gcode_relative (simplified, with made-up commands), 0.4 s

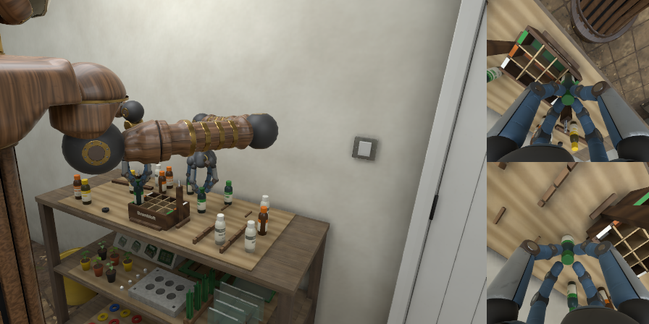R 689 -116 965, 0 0 -100, 0 100 0, 36, tips 0 -28 179, 28 0 179, 0 28 179, -27 0 179. L 509 71 1012, 0 -1 -100, -100 0 0, 20, tips 0 19 178, 19 0 178, 0 -20 178, -20 0 178. Base. Camera -371 -839 1497, 85 42 -30, 46 -89 5

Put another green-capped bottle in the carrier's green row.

T1 G91 G1 X-0.6 Y0.0 Z-3.3 A0.0 B0.0 C0.0 S35.6
T2 G91 G1 X-0.3 Y0.1 Z-36.0 A0.0 B0.0 C0.0 S5.0
T2 M100 (index) 1.0 0.7 1.0
